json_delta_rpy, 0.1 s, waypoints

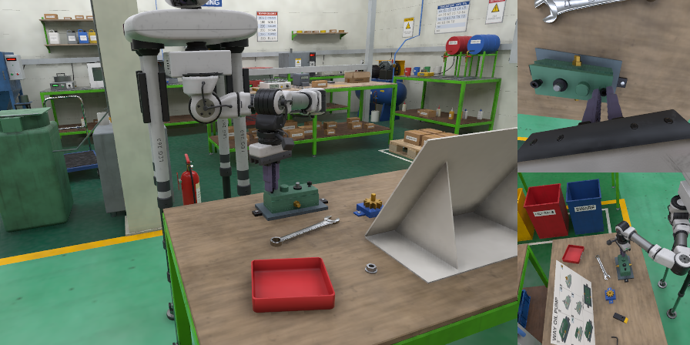R 594 93 77, 0 0 -100, 37 -93 0, 12. Base. Camera 1435 -237 414, -90 31 -31, 34 94 -3

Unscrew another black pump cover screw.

{"arm": {"position": {"x": -0.1, "y": 1.2, "z": 0.1}, "rotation": {"roll": 0.0, "pitch": 0.0, "yaw": 56.4}, "grip": 0.00}, "base": {"forward": 0.1, "left": -0.3, "turn_left": 0.0}}
